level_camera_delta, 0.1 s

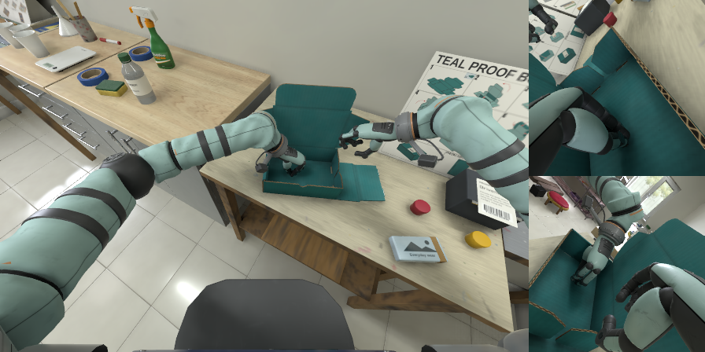R 225 382 336, -22 97 10, -88 -24 40, 12, tips 15 23 91, 14 57 91, 5 37 62. L 85 488 339, 0 100 1, -100 0 -7, 0, tips 9 -37 104, 15 -41 104, 4 -43 105. Base. Head 0 48. Camera 503, 0 83 56, 100 0 0

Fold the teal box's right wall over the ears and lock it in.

R550494495500500499500t500500500i500500500m500500499 L500513501499500501500t506479491i502511495m500506497 B500500500 E500500
